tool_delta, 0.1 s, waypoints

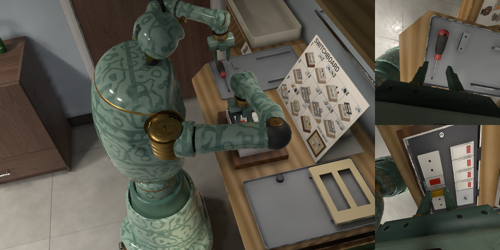R 92 1134 1017, 0 100 0, 98 0 17, 29. L 31 1132 1411, 0 100 0, 98 0 19, 44. Base. Camera 1242, -8 74 67, 99 11 0

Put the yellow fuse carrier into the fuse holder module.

R500500504499500501471 L500501500499500501500 B500500500
